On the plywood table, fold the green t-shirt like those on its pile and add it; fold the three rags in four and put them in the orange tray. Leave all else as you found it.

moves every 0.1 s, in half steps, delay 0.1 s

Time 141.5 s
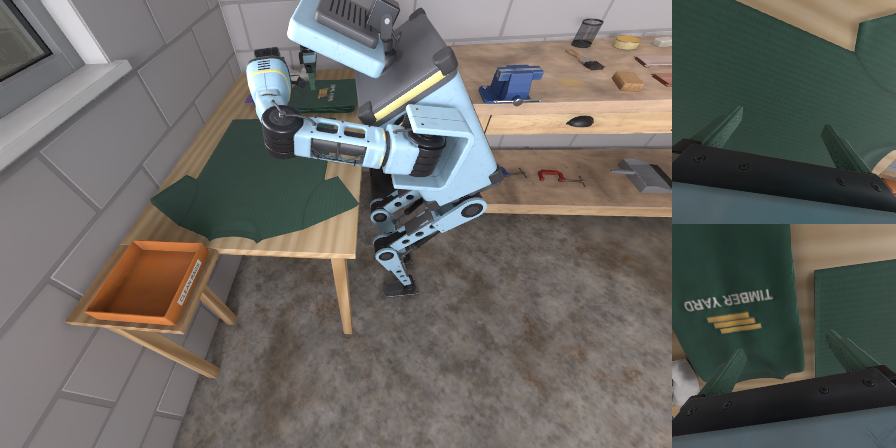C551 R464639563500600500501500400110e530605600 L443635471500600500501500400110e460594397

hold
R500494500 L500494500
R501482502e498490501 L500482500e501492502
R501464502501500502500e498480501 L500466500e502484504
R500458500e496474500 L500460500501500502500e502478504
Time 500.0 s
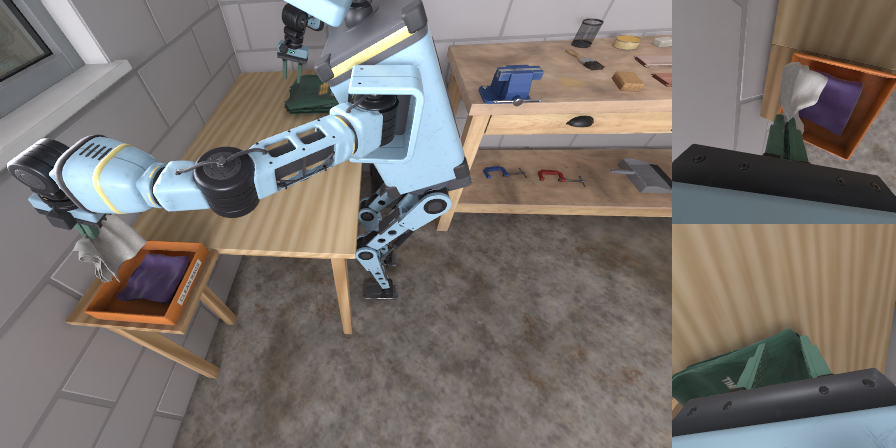C551 R444627544474597502404474511044e514575596 L347618346460592505591540491004e445581341

hold
hold
hold
hold
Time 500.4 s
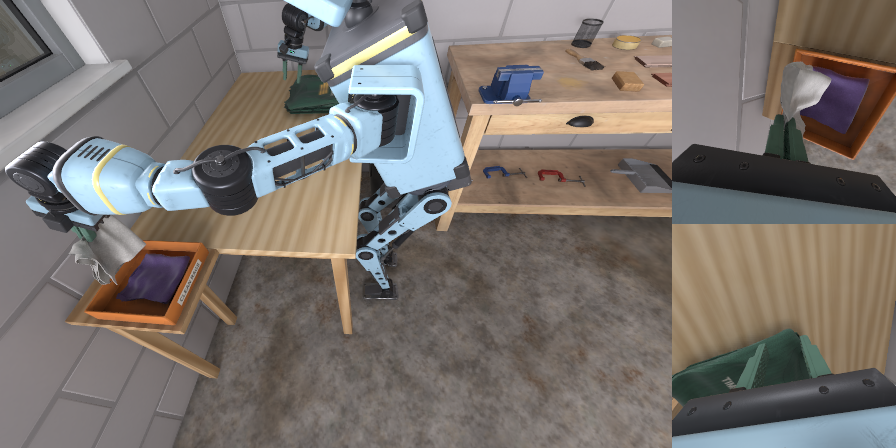C551 R444627544474597502404474511044e514575596 L346619345460591504591541490004e444581342

hold
hold
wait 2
L500500500500502500500
hold
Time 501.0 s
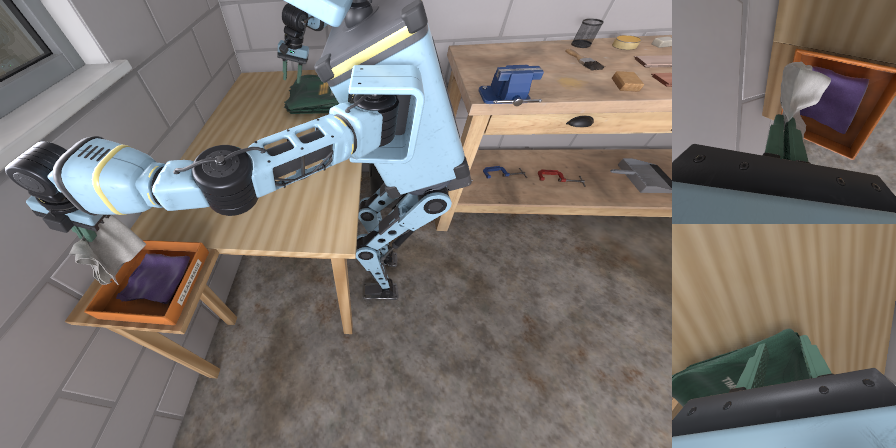C551 R444627544474597502404474511044e514575596 L346619345460591504591541490004e444581342

hold
hold
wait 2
L494508501
L487520501501500497500
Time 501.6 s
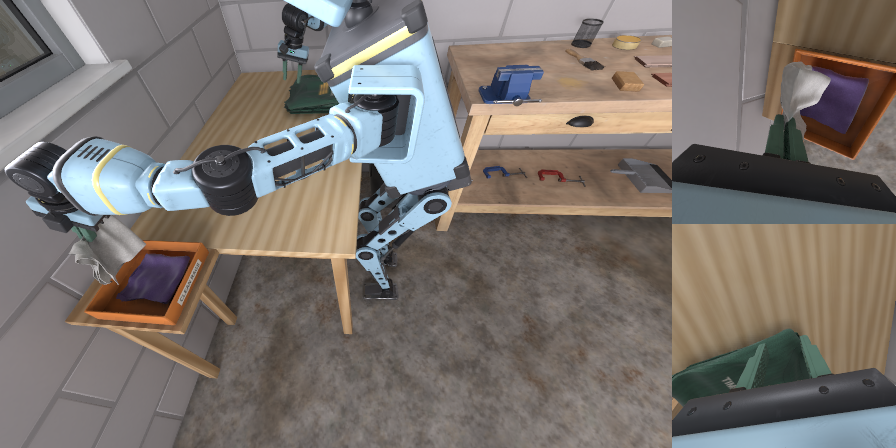C551 R444627544474597502404474511044e514575596 L346619345460591504591541489004e444581342

L486534502500500496500
L486544502498500496500
L492548501498500495500
L500550500499500494500
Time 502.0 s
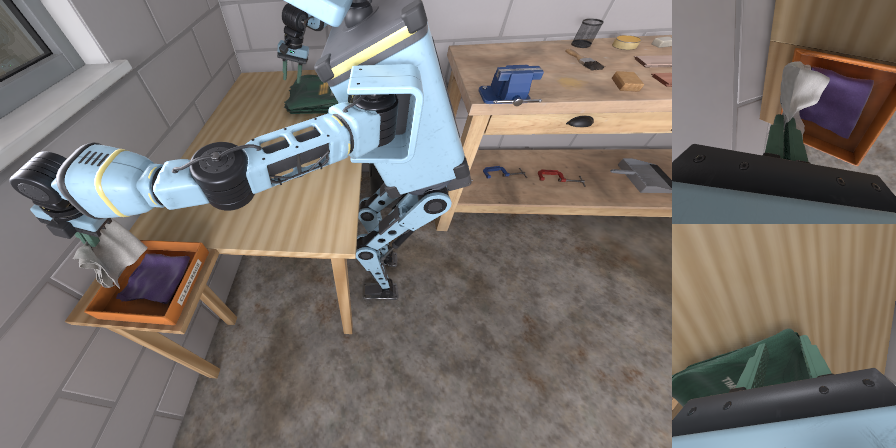C551 R444627544474597502404474511044e514575596 L343625346462592504592538489004e441583348

L508550499499500492500
L516550497499500492500
L521546497500500489500
L526544495499500487500
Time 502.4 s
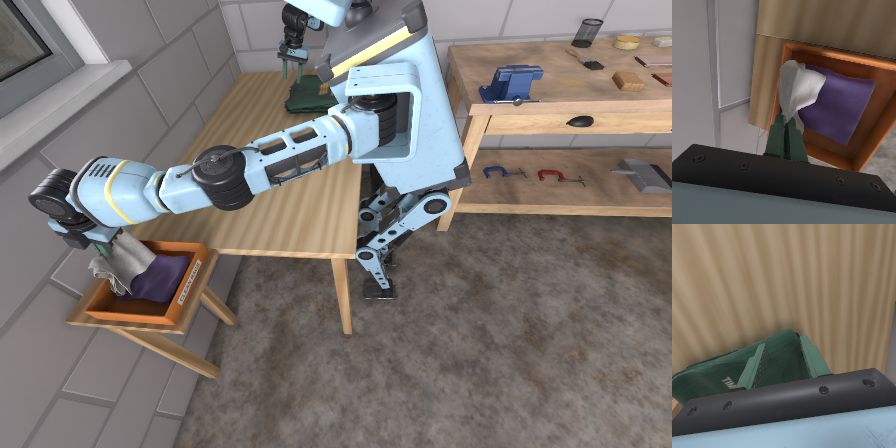C551 R444627544474597502404474511044e514575596 L345636346467594504594533489004e439587350

L531542497499500487500
L535540495499500487500
L537538495500500489500
L538536496500500489500
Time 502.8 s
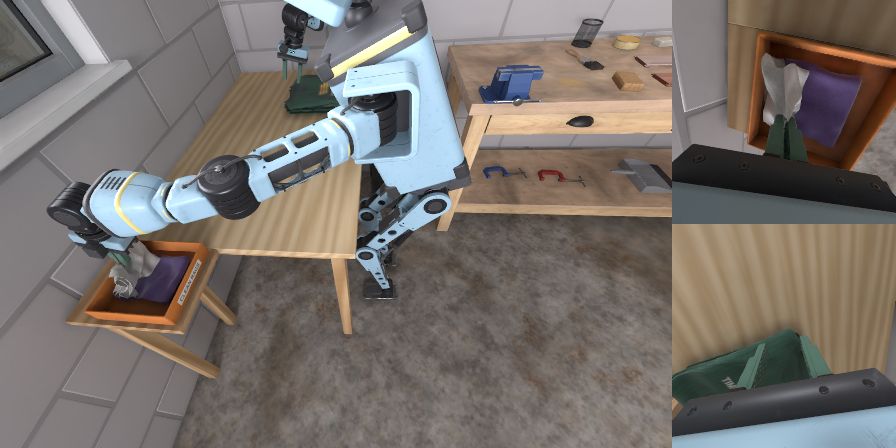C551 R444627544474597502404474511044e514575596 L351645345476597503596524489004e441591347

L540536496500500489500
L540534496498500490500
L541534495498500490500
L540530496500500489500
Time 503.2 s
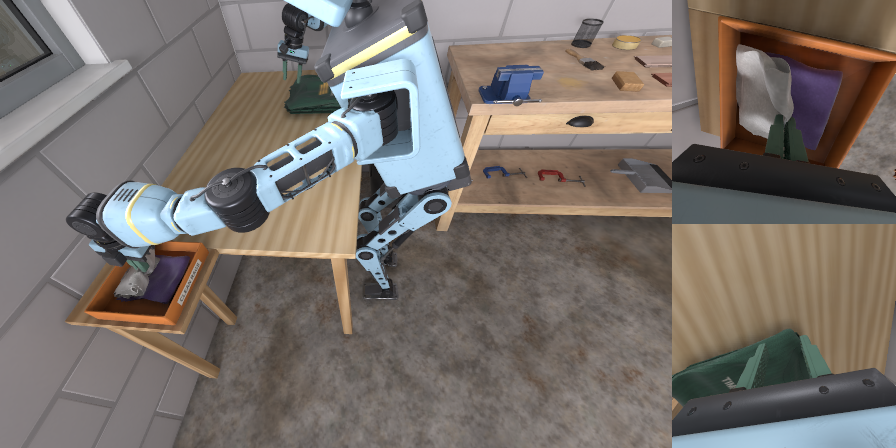C551 R444627544474597502404474511044e514575596 L359653344483599502598517489004e445594341

L537526495500502491500
L531522497499502494500
L525516498499500494500
L519510498
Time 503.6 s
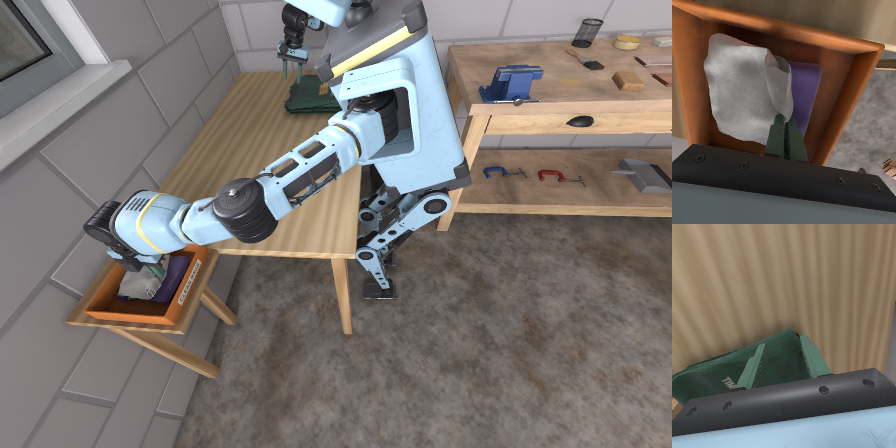C551 R444627544474597502404474511044e514575596 L367659343489599501599511488004e450596337

hold
L503502501
hold
hold
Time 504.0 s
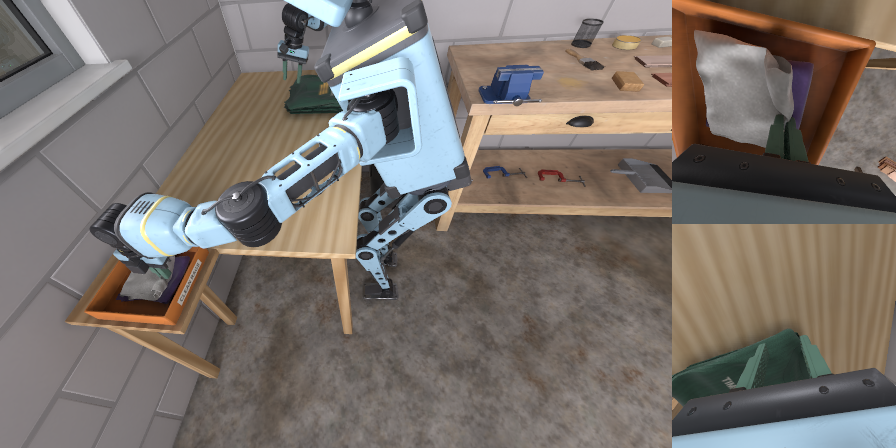C551 R444627544474597502404474511044e514575596 L370660342491600501599509488004e451597335

L499500498500500511500
L502502499503500523500
L504502498504500529500
L504500500504500529500
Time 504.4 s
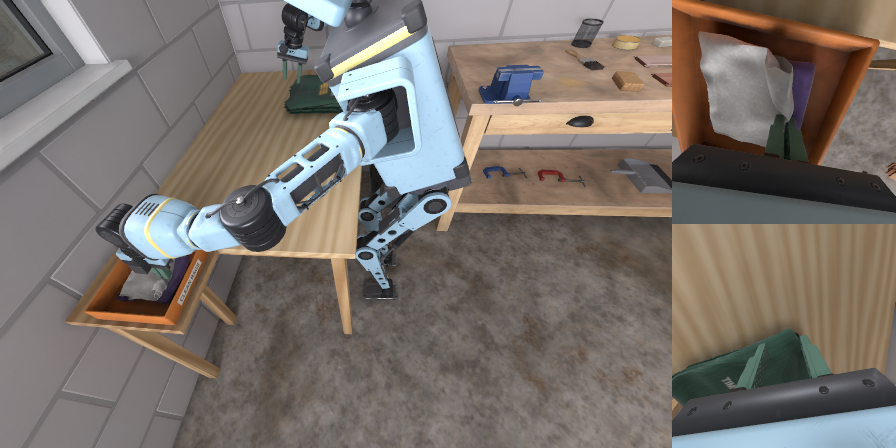C551 R444627544474597502404474511044e514575596 L370661342483599502598517489004e455597331

L504500500504502529500e548492459
L504502500504502529500
L504502500504500529500
L503500501503500527500
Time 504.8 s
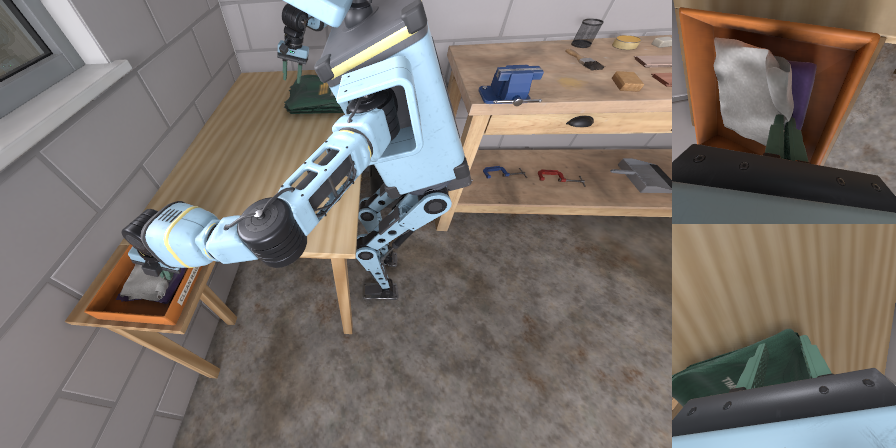C551 R444627544474597502404474511044e514575596 L371661342462593504592538489004e465596322

L503500501504500518500
hold
hold
hold
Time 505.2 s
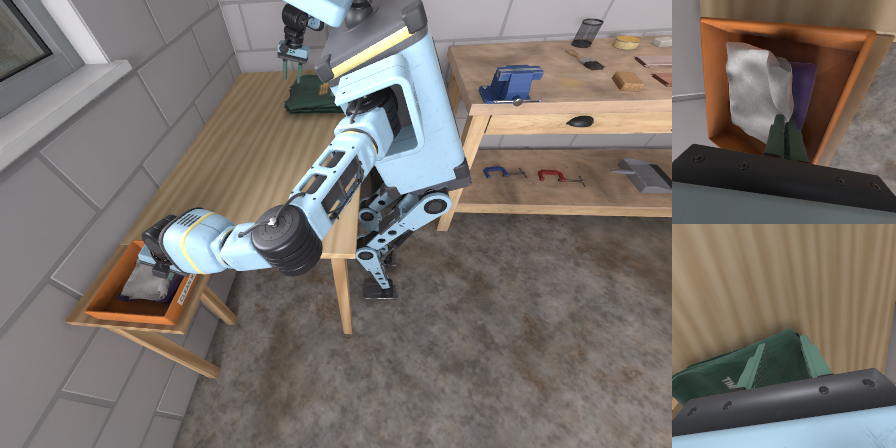C551 R444626544474597502404474511044e514575596 L371661342450587506586550490004e471596319

L498500501500500500510
L500498500500500500518
hold
L502496499
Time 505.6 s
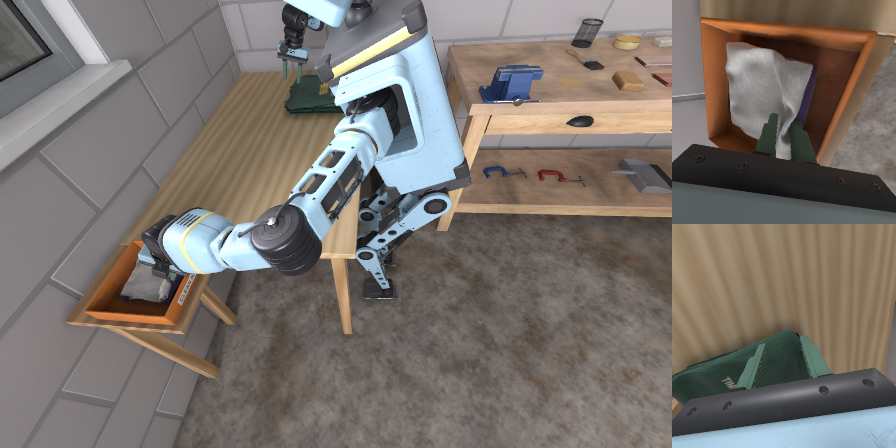C551 R444627544474597502404474511044e514575596 L371661342450587506586550490022e470596319

L513490499
L525480498500500500504
L533462494499500498500
L531446495499500494503
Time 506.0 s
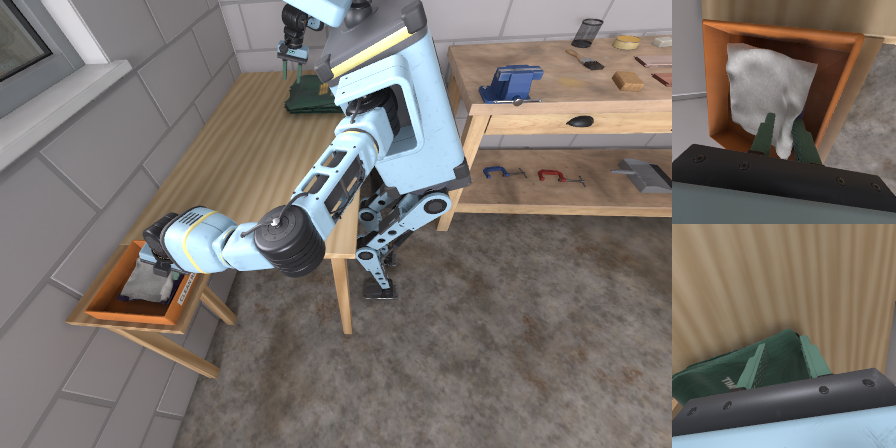C551 R444627544474597502404474511044e514575596 L374659342450587506586550490026e473595317

L525436498499500487500
L518434501498500486503
L512434503497500484500
L509434505498500481503
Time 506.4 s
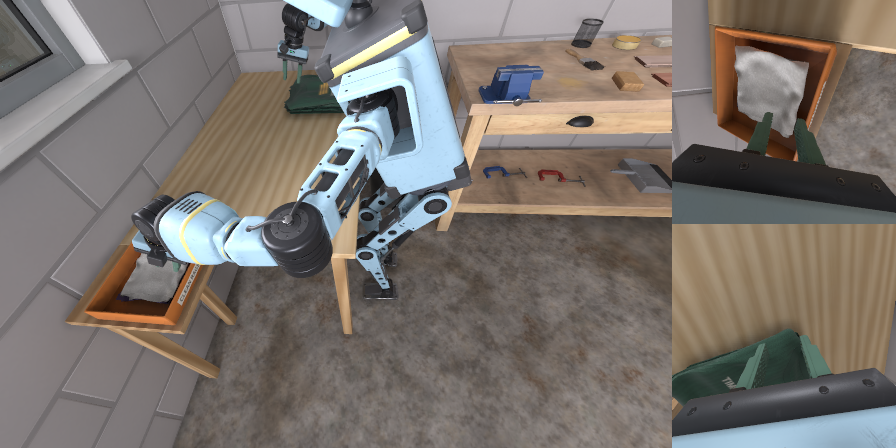C551 R444627544474597502404474511044e514575596 L380646342457590505589544490032e476591315

L512432508498500481500
L516434511498500481505
L523438518496500482500
L528446525497500484503
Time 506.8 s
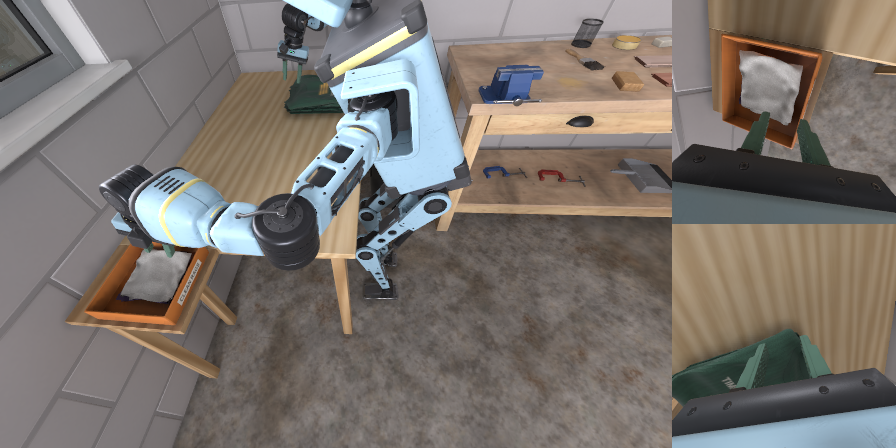C551 R444627544474597502404474511044e514575596 L383631343469595504594531489040e472588317

L527456527498500486500
L525464526499500487500
L520476522500500491500e492486506
L516484517499500494500e498488501
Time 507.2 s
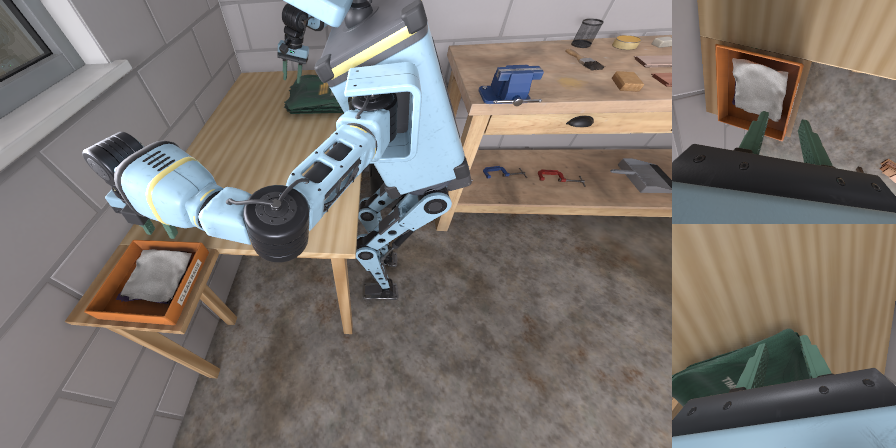C551 R444627544474597502404474511044e514575596 L389621349480598502597520488043e469585319

L510492509
hold
hold
hold
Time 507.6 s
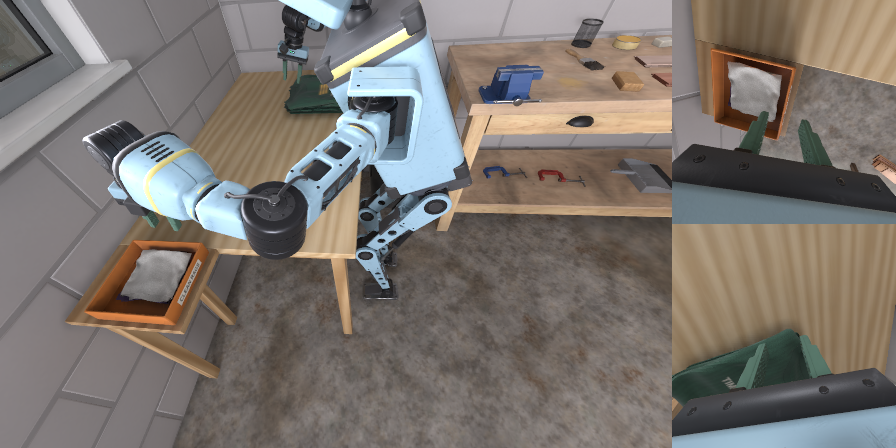C551 R444626544474597502404474511044e514576596 L391619351482598502598518488043e468583319

hold
hold
L509498511498508501500
L519494524496516502500
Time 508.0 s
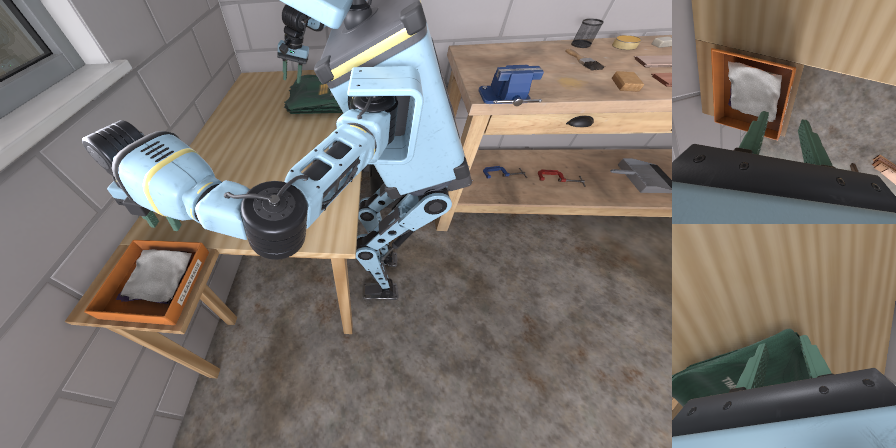C551 R444627544474597502404474511044e514576596 L391619351482598502598518488043e468583319

L531490535496524502500
L536488541495530504500
L538488542493532505500
L538490542493532505500
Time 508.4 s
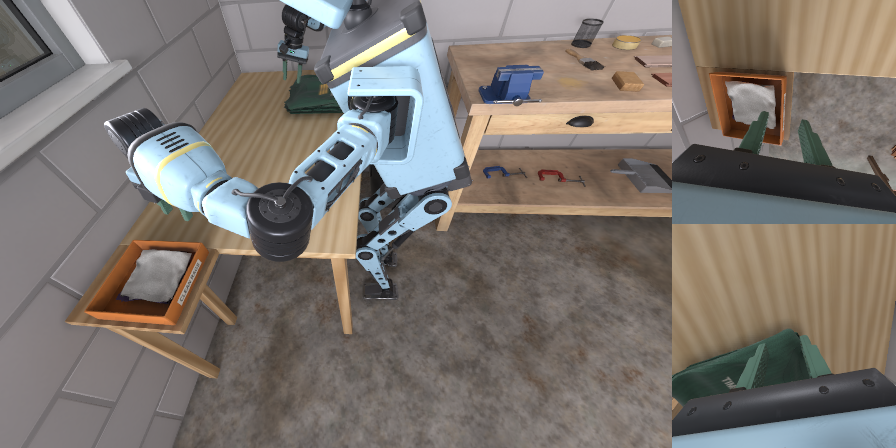C551 R444627544474597502404474511044e514576596 L398617359480598502593519469043e471583318

L536490543495532502500
L534492542495532502500
L532492538495532504500
L531492536493532505500
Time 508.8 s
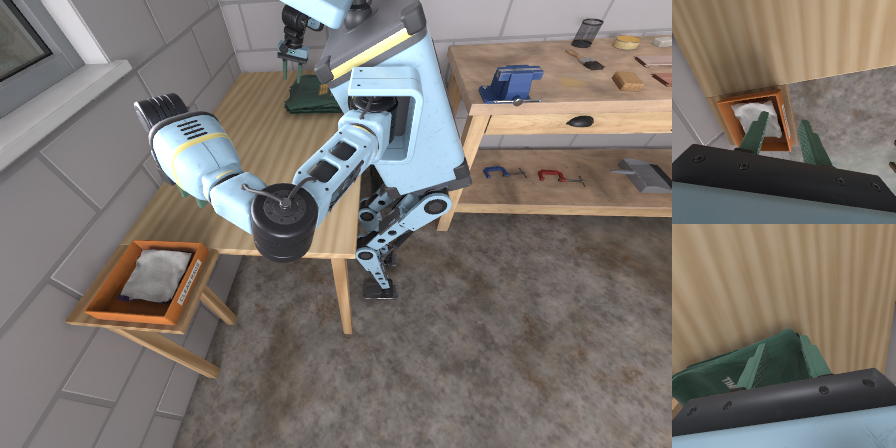C551 R444627544474597502404474511044e514576596 L405615368478597502582520446043e472583317

L528494534493532503500
L526496534493532503500
L525496533493532503500
L524494531491532504500
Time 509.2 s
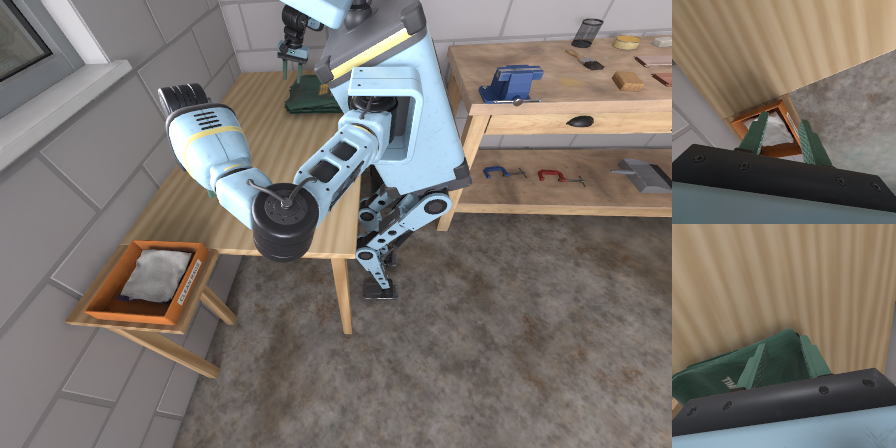C551 R444627544474597502404474511044e514576596 L412614375475597502566519427043e472583317

L524494531491532504500
L524496531491532504500e493490505
L523498532491530504500
L522496530491530504500
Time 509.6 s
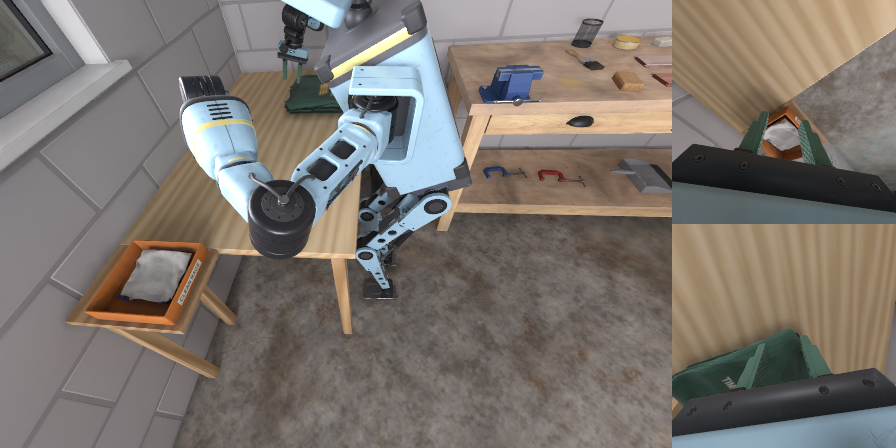C551 R444626544474597502404474511044e514575596 L417613382472596502546515413043e471582318

L521498528493532503500
L520496526493532503500
L519496524491532504500
L518496525491532504500
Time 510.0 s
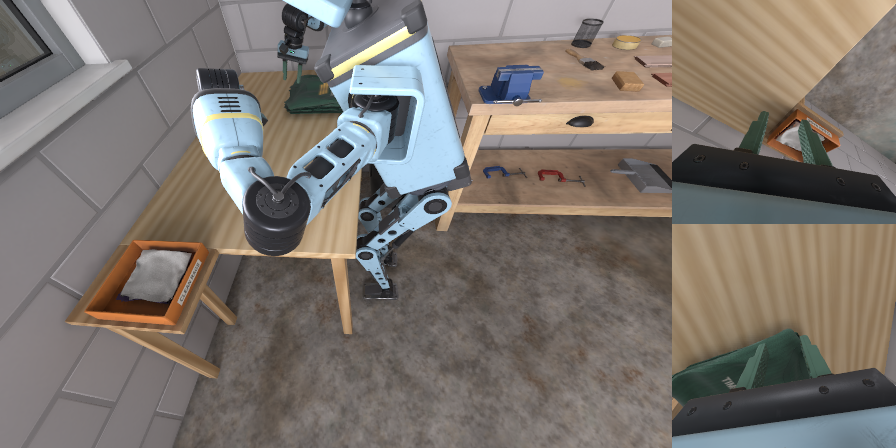C551 R444627544474597502404474511044e514575596 L421612387470595502524510403043e469581319

L515498524491532504500
L514500522491530504500
L513500519493528503500
L511500515495524502500
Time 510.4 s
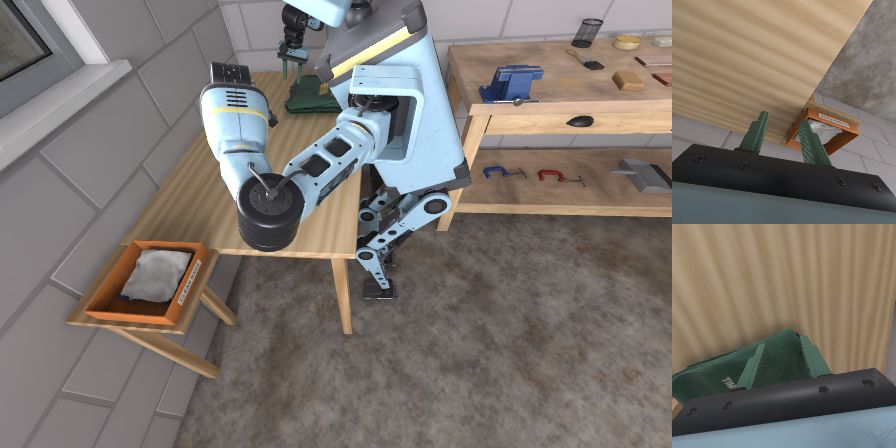C551 R444627544474597502404474511044e514575596 L425612392467594503501503400043e467580320

L507500510495518502500
L503500507496512502500
hold
hold
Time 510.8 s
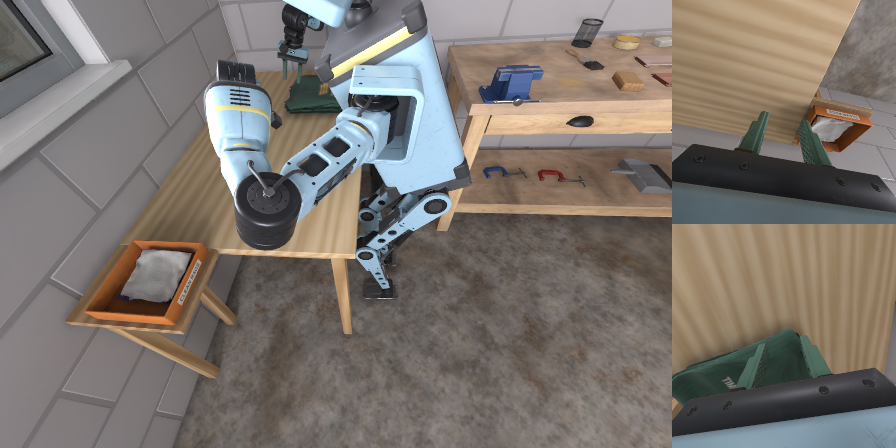C551 R444627544474597502404474511044e514575596 L426612395466594504488500401043e465580321

hold
B500501502
B499503507
B497506515
B495509524
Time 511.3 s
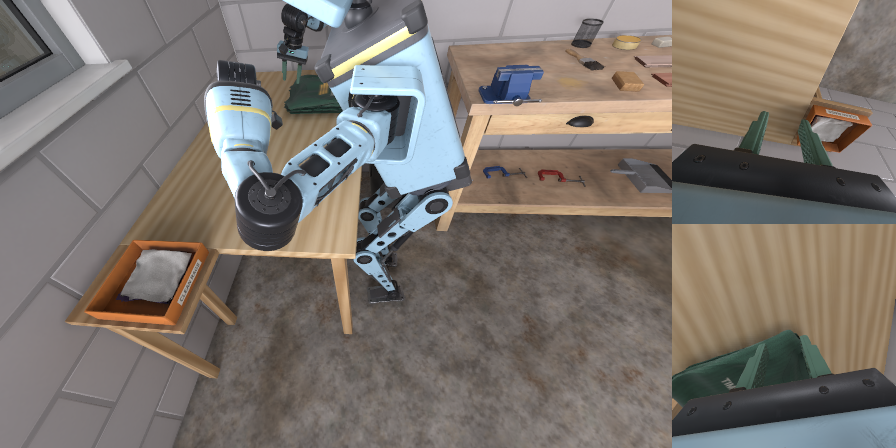C551 R443627543474597502404474510044e513575596 L426612393466594504489500401043e467580320

B493512532
B491514540
B490517547
B489520553
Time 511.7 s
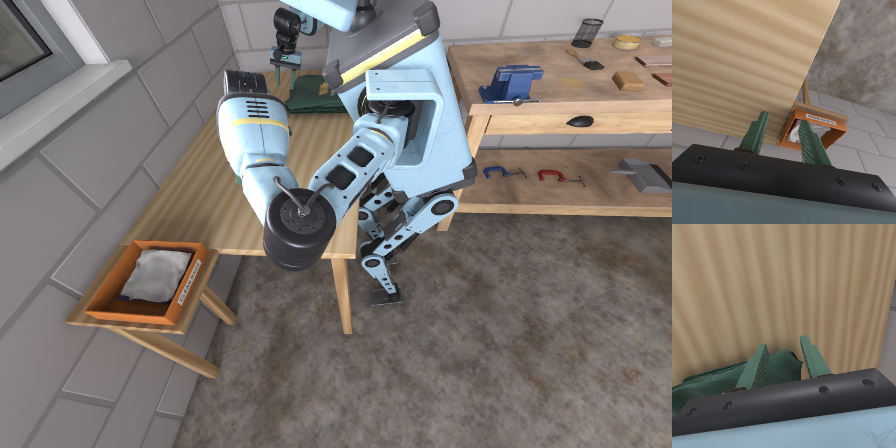C551 R437627528474597500403474501044e502575588 L434612378466594501499500400043e481580309

B488522559
B486524566
B484525571
B483526574
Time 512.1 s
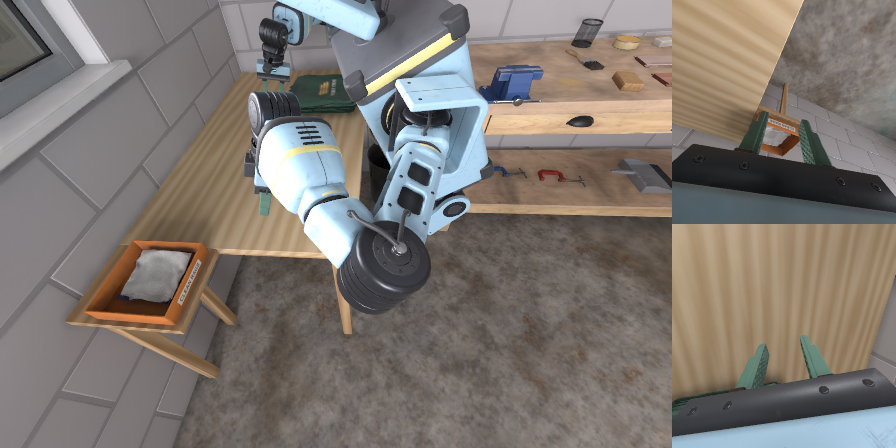C551 R429627500475597495405474484044e482575570 L453612352467594495516500401043e511580292

B483528578
B483529580
L500500500 B482530582
B481530583
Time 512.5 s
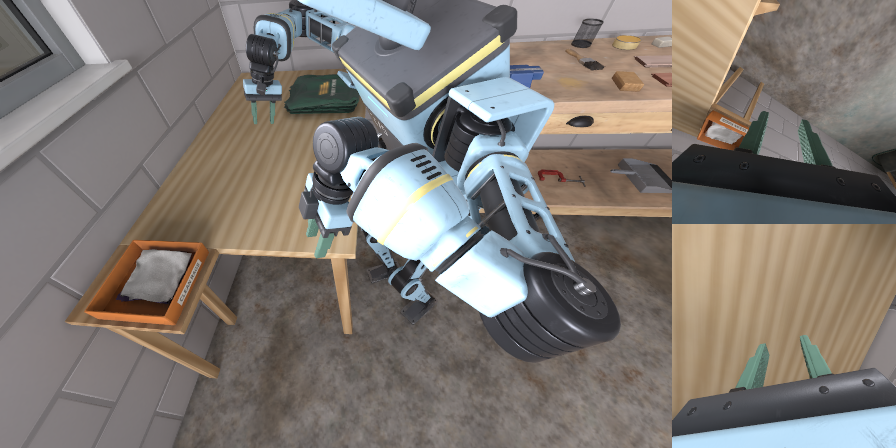C551 R427627462477597490411474463044e463575542 L485612323469594487539500408043e555580278

B481530584
B482530583
B482529581
B483528579
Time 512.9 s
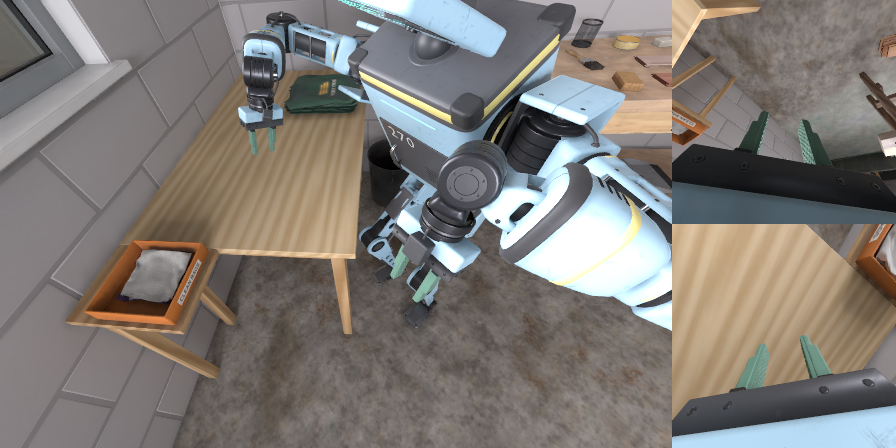C551 R435626420480597484423474442044e449575507 L525611300473594480560500420043e604580275

B483527576
B484526571
B486524566
B487522561
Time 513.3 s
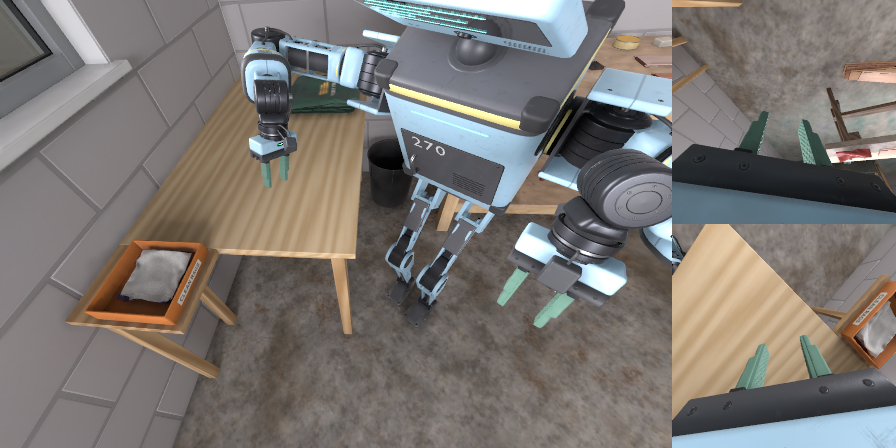C551 R451627386484597480438474425044e445575473 L566612290478594474577500436043e649580283

B488520556
B490518550
B492515542
B493513534
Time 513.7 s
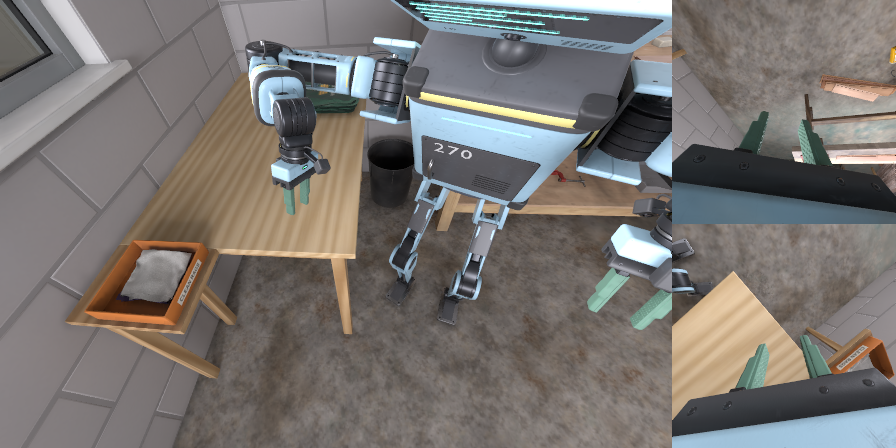C551 R467626363488597477452474416044e446575448 L597611288483594471587500450043e680580295

B494510526
B496507518
B498504510
B501501504
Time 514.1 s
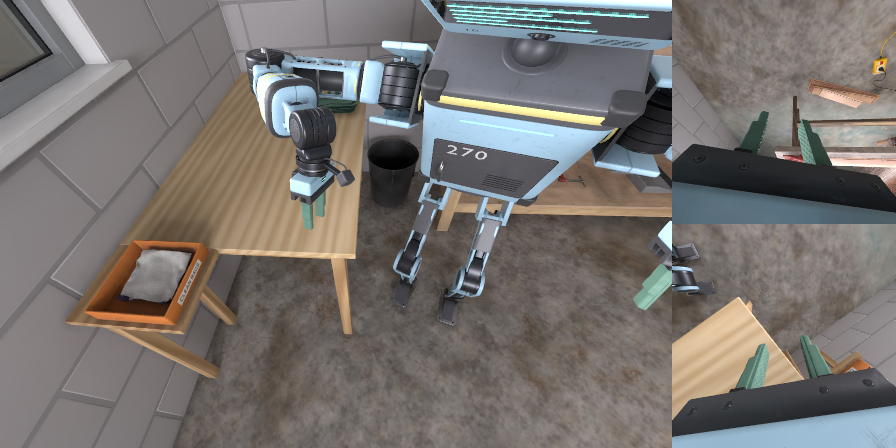C551 R477626353489597476459474412044e449575436 L613612289485594469591500458043e695580303

B506500502
B512501505
B519503509
B526504512
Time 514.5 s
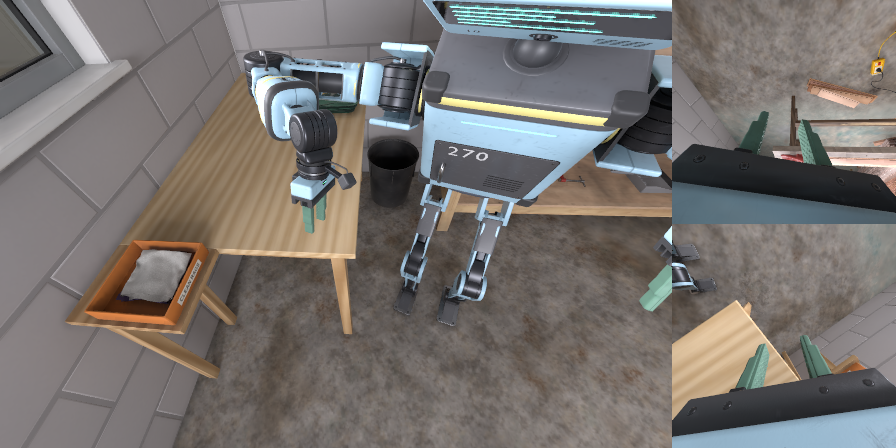C551 R477626349490597476460474412044e448575432 L614611287486594469591500459043e696580302

B532505514
B538506517
B544507519
B549508522
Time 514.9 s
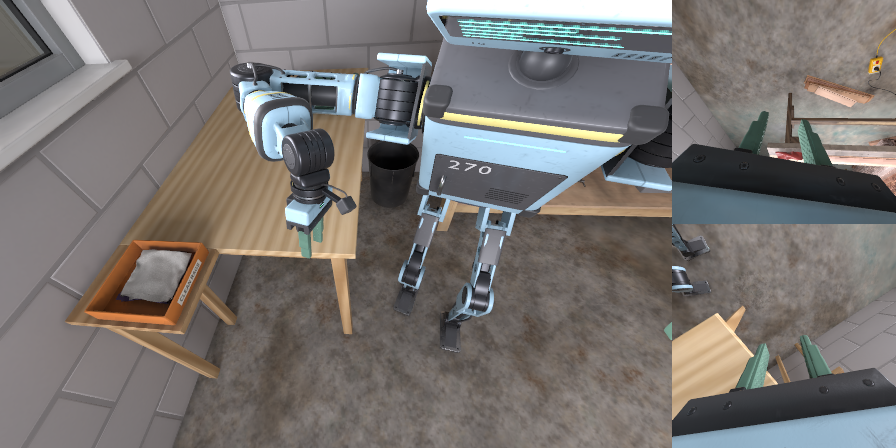C551 R476626331491597476464474410044e444575413 L615611275487594468593500463043e696580293

B554508524
B558509526
B562510527
B565510529
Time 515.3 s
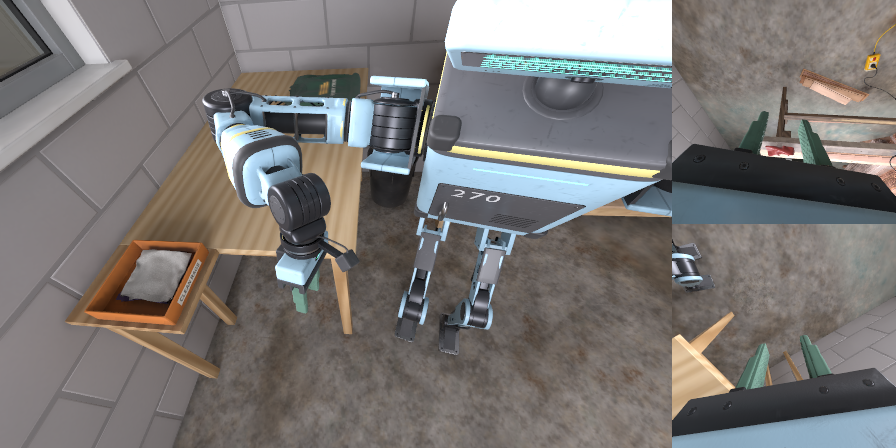C551 R476626301493597475471474408044e438575380 L618611254489594468595500469043e698580278

B567510530
B570511531
B572512532
B572512532
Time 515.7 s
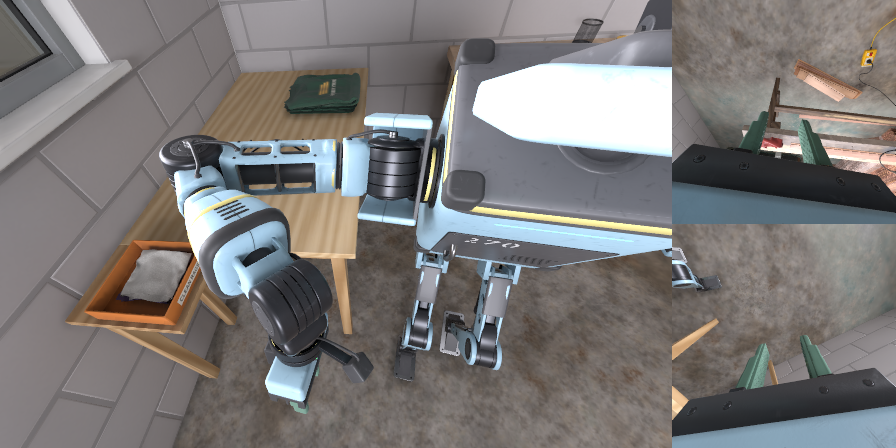C551 R478626262495597475479474406044e433575337 L624611229492594467598500478043e702580260

B572512532
B571512532
B570511531
B568511530
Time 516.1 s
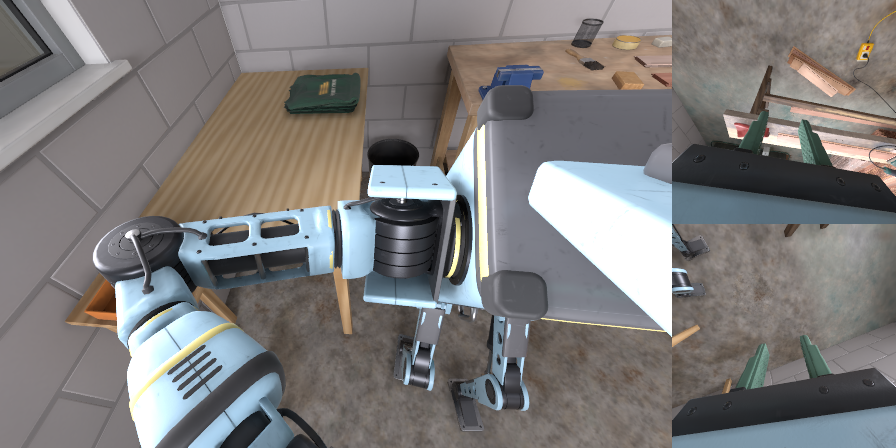C551 R485627220497597474488474404044e433575291 L634611202496594466599500488043e708580240

B566510529
B563510528
B560510527
B555509525
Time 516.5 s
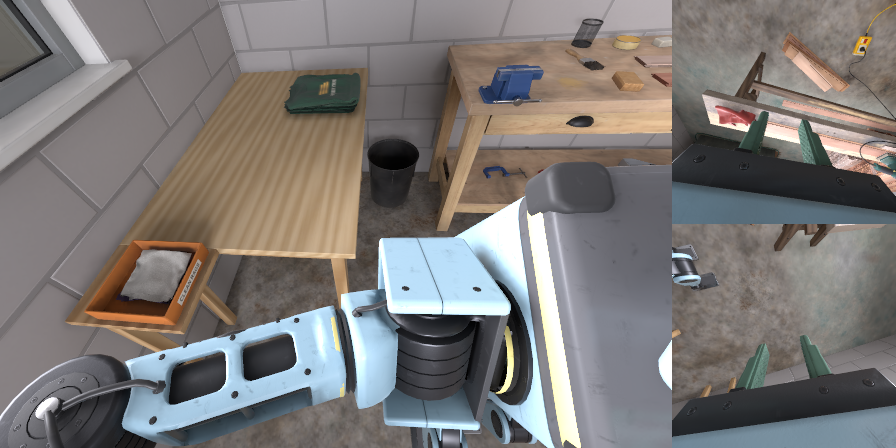C551 R495627183500597474497474403044e437575249 L645611178499594466600500497043e715580223

B551508523
B546507520
B541506518
B535505515
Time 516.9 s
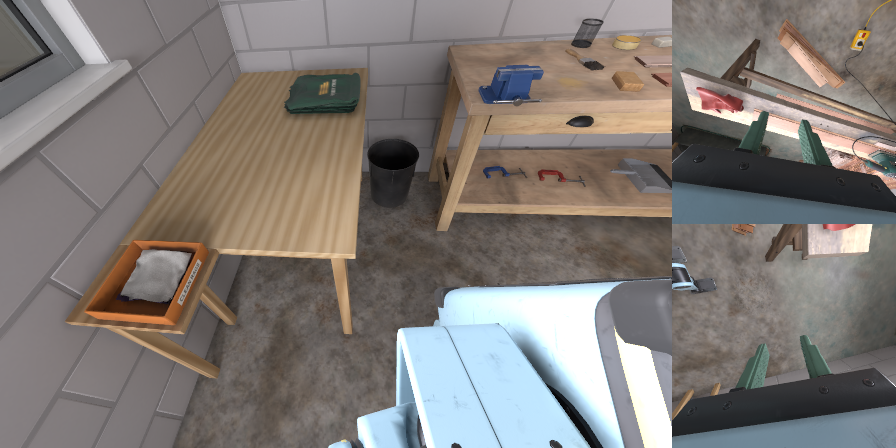C551 R505627155502597474504474403044e442575217 L655612160501594466600500503043e722580210

B528504513
B521503510
B515502507
B508501503
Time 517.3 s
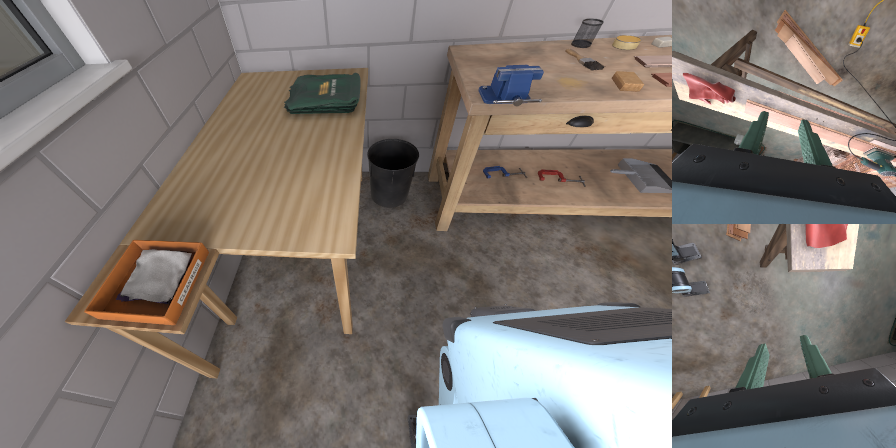C551 R512627139503597475508474404044e446575198 L661612150502594466600500508043e726580203

hold
hold
hold
hold
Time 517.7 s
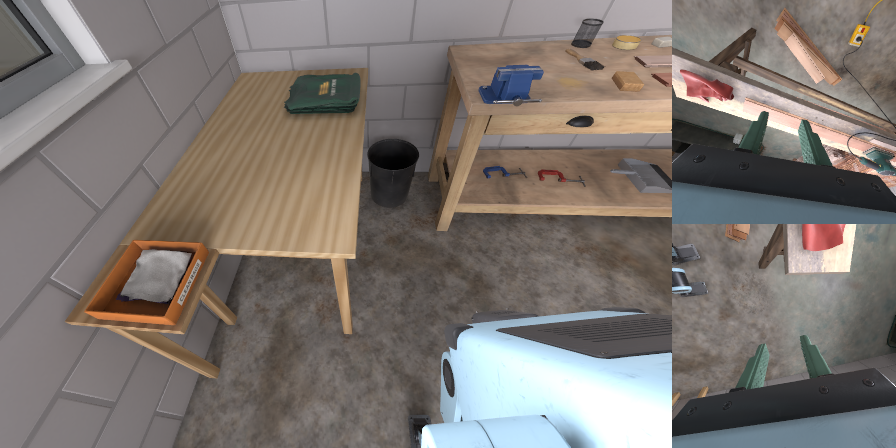C551 R512627137503597474508474404044e447575195 L662612149503594466600500508043e726580201

hold
hold
hold
hold
B504497501
